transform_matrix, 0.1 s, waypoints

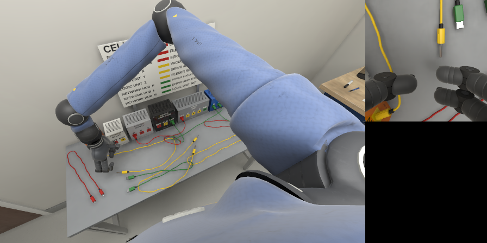R 576 147 97, 1 3 -100, -90 45 0, 21, tips 0 -23 159, 15 21 160, -15 21 160. Base. Head -26 52. Camera 126 -35 830, 56 -27 -79, -44 -90 0
matrix: -0.446 -0.895 0.014 0.576 -0.895 0.446 0.030 0.147 -0.033 0.001 -0.999 0.097; gripper: 0.021; thumb: 0.000 -0.023 0.159; index: 0.015 0.021 0.160; middle: -0.015 0.021 0.160
base: 0.000 0.000 0.000
head: -0.451 0.899

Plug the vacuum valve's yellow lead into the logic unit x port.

matrix: 0.002 -1.000 -0.006 0.530 -1.000 -0.002 0.007 0.118 -0.007 0.006 -1.000 0.081; middle: -0.015 0.022 0.160
head: -0.465 0.901
